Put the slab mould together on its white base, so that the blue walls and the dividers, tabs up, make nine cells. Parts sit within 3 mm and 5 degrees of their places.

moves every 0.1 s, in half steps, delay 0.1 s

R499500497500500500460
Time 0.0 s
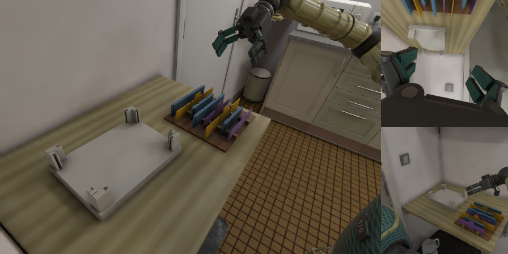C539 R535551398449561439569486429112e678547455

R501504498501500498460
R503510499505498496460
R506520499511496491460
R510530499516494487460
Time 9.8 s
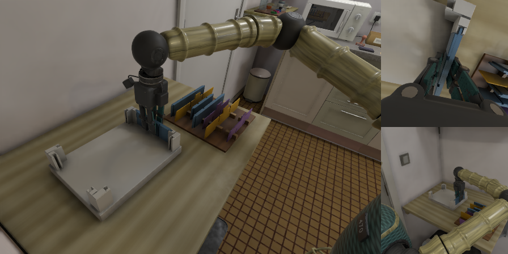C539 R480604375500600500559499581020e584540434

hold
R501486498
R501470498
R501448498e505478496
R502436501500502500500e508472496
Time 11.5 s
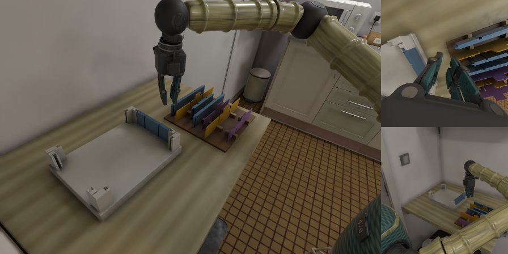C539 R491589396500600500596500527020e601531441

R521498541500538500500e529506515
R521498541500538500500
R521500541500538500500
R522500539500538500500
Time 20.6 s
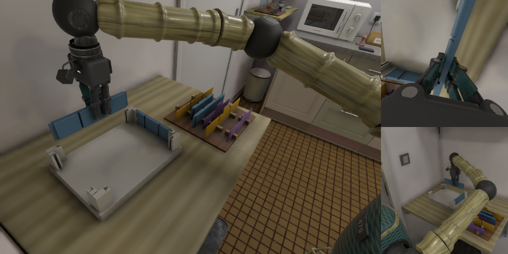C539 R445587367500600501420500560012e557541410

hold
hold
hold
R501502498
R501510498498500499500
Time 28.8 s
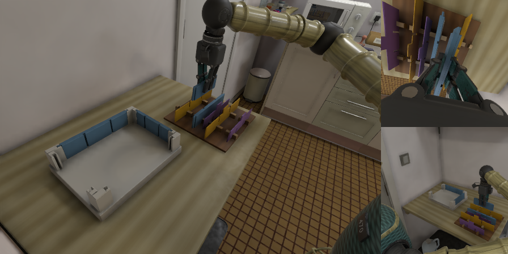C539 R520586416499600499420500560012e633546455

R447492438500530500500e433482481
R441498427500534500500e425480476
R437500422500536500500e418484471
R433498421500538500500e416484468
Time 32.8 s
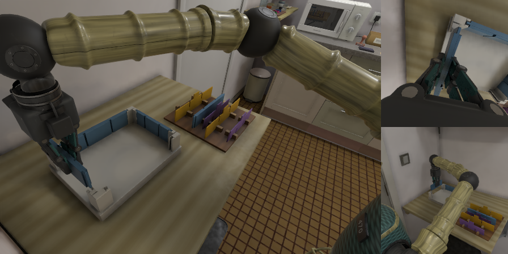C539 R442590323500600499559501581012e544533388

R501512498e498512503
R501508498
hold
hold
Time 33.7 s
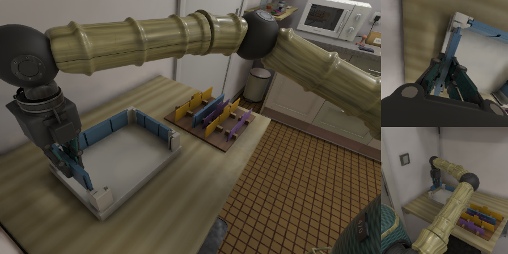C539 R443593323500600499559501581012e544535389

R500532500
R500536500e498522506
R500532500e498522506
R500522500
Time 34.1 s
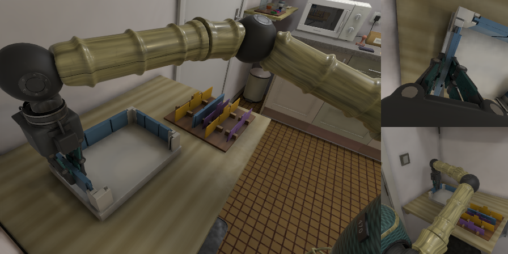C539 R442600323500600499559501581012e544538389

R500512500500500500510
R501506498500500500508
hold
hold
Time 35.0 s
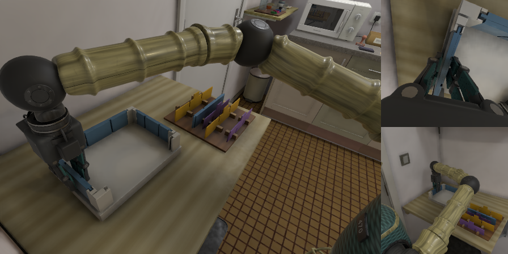C539 R442603323500600499559501581020e543539389

R505436503499498502500e508474503
R518448517500492500500e516474516
R532464531500484500500e528484538
R549480552500474500500e539490560
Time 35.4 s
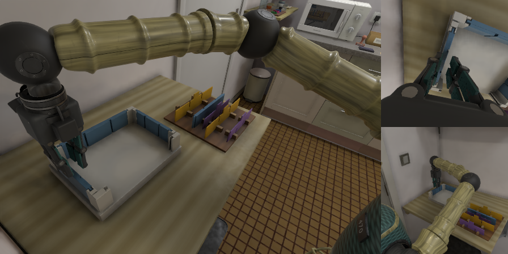C539 R444591325499600499557501582020e546534391

R564494570501468498500e553498579
R573500578499464497500e564506588
R576502577499462497500e569508587
R576502577501460498500e571506581
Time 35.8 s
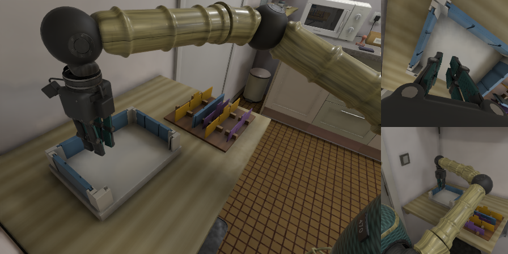C539 R457588339499600499537501593020e557533407

R576500577501460498500e573508578
R576500580499460497500e575512575
R576502580499462497500e579510570
R576502580501462498500e581512566
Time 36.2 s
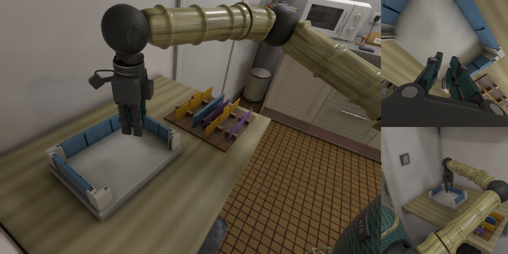C539 R474588356499600499507501600020e573535424

R576500580501460498500e583514563
R576502580501460498500e586514558
R575502579501462498500e587516554
R576500577499462497500e589518550
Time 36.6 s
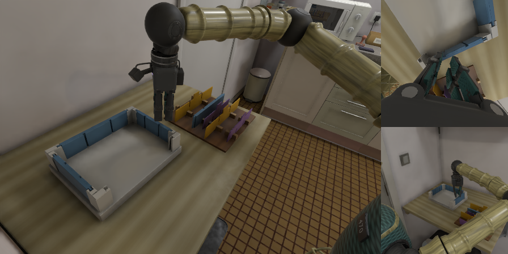C539 R490588374499600500478500598020e592537438

R576498577499460497500e591518547
R576500580501460498500e595516542
R575502579501460498500e595518537
R575502579501462498500e598520534
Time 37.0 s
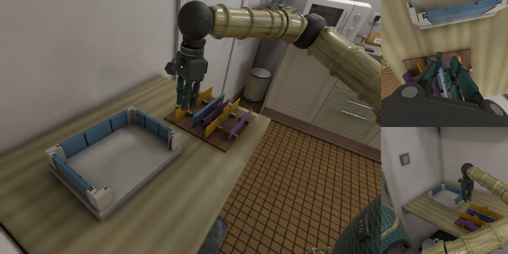C539 R507588391500600500450500587020e612541449

R573504578500462500500e596520529
R571514574500464500500e588528523
R564524567501468498500
R545520547501476498500
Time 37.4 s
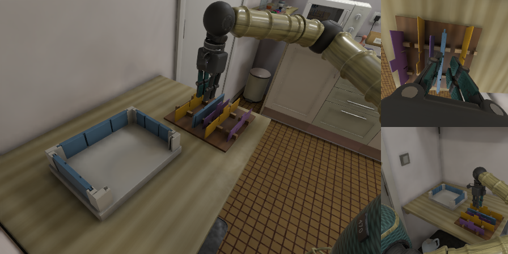C539 R523590408499600500427500569020e634547455

R529508529501484498500
R514502512
R503500502500498500500
hold
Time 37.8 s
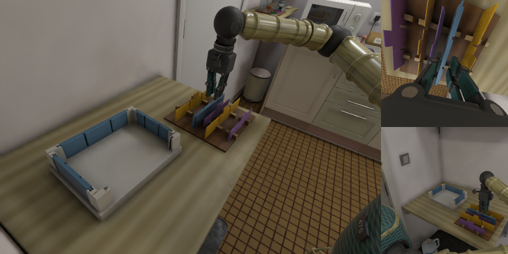C539 R531593416500600500419500559020e643549457

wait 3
R499500497
hold
hold
R498500499
hold
hold
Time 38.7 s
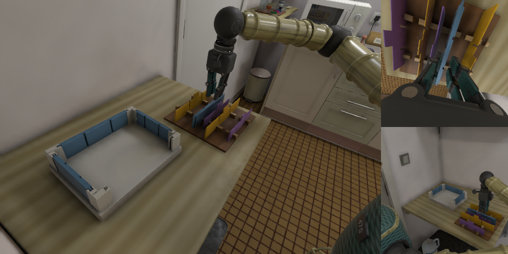C539 R531593416500600500419500559020e643549457

R499508497
R499520497
R498536499e501518503
R498548499e498528503
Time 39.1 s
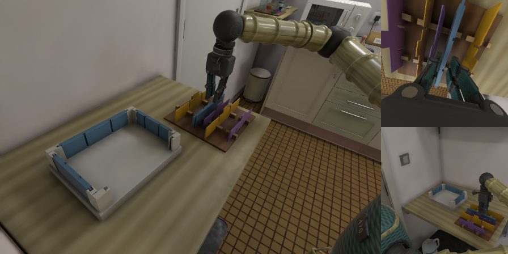C539 R530596416500600500419500559020e643549457

R500550500
R500544500
R500532500
R500520500
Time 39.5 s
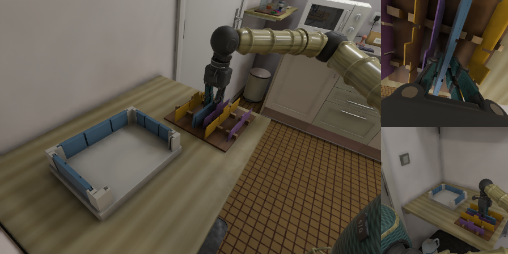C539 R530607416500600500419500559020e643554458

R498510499
R499502497
hold
R501498498500500500487
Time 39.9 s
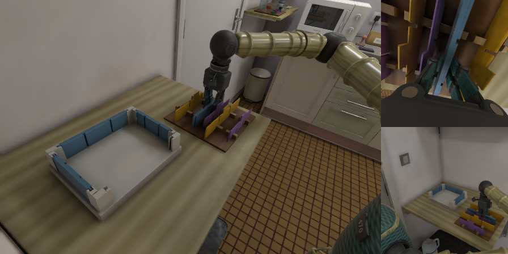C539 R530609416500600500419500559020e643555458

hold
hold
hold
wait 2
R500486500
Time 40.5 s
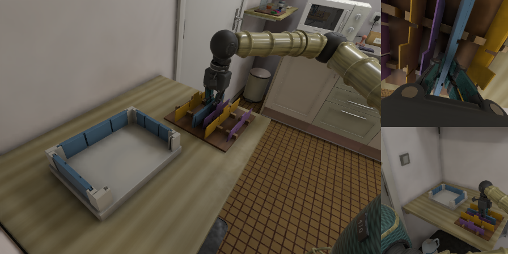C539 R530608416500600500419500559012e643555458

R500470500
R499450497e497486498
R499432497e495480497
R498418499e493472496
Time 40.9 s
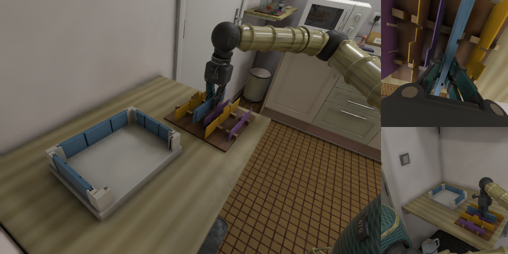C539 R530601416500600500419500559012e643553458

R498414496e492466494
R491432482e478472493
R481454468
R469478450
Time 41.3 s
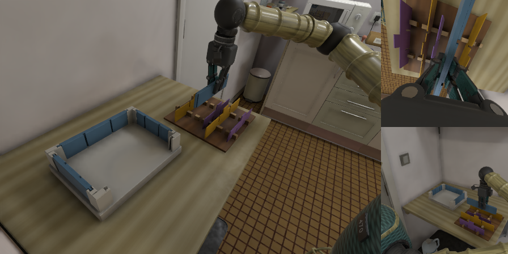C539 R529585413499600500419500559012e641547456

R458490433e437482486
R449498418e423484482
R445500410e416484478
R443498409e414484474
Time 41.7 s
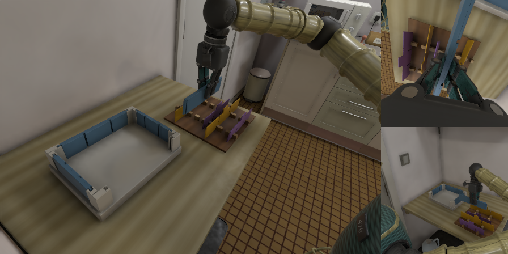C539 R519583398500600500419500559012e628542453

R444498407e412488470
R444498407e412486465
R445498410e413486461
R445496410e415488458
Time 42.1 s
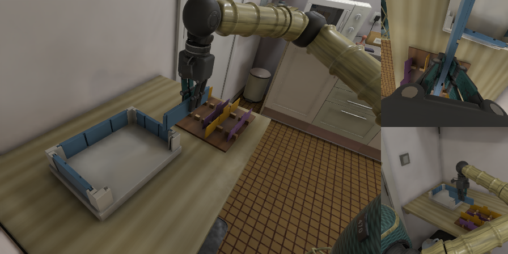C539 R507583378500600500419500559012e608539447

R444498407499502502500e416488453
R443498409e416488449
R445498410e419488445
R446498411e423488443
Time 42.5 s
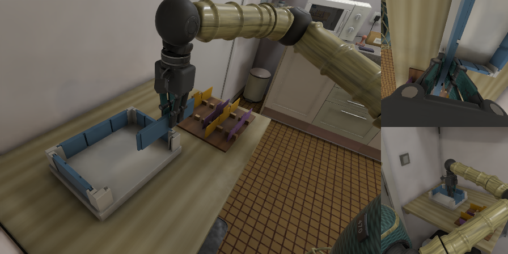C539 R494583358500600500420500559012e589536436

R449500418e429492445
R458506433e442500454
R469514450e459508468
R483516472
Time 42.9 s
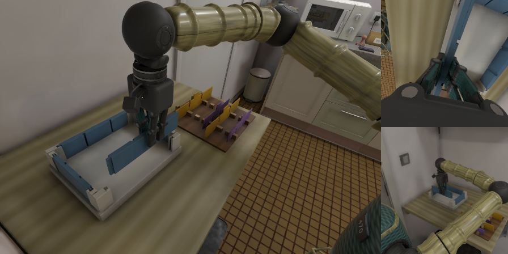C539 R484585341500600500419500559012e573535424

R492516487
R498508496
hold
hold
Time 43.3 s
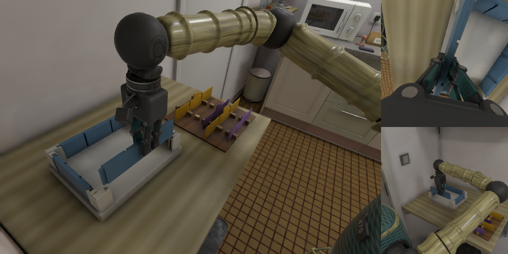C539 R482588338500600499419500559012e569536421

hold
hold
R502498501
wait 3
R500504500
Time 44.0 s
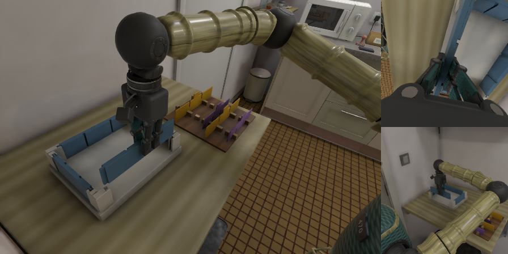C539 R482588338500600499419500559012e570536422

R500512500498500499500
R500514500
R500514500
R501512498
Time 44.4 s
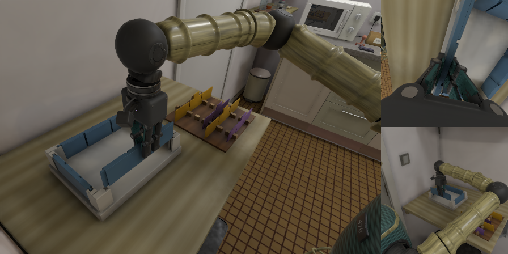C539 R482590339500600499419501559012e570537422

R501510498
hold
hold
hold
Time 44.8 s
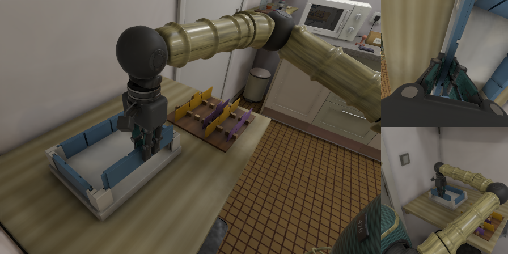C539 R482592338500600499419501559012e569538422

hold
R500506500e497508501
R500514500e496512499
R501524498e498518503
R501532498
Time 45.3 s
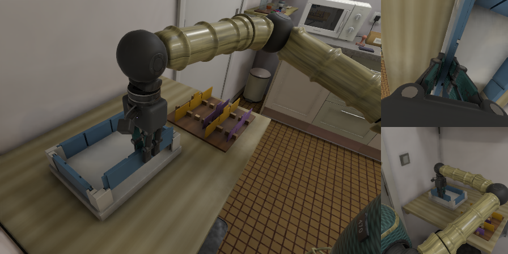C539 R482595338500600499419501559012e569539422

R500534500
R500530500
R500522500
R500514500500500500510
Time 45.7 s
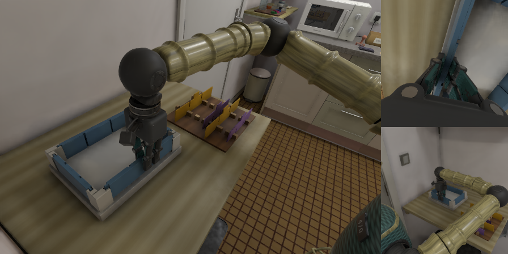C539 R482602338500600499419501559012e569543423

R501506498500498500508
Re501510503
hold
hold
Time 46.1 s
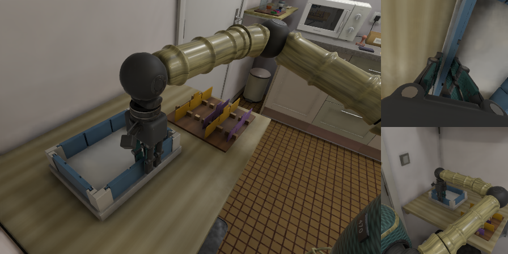C539 R483604338500600499419501559020e569544423

hold
R500486500
R500472500500502500496
R500452500e502472494
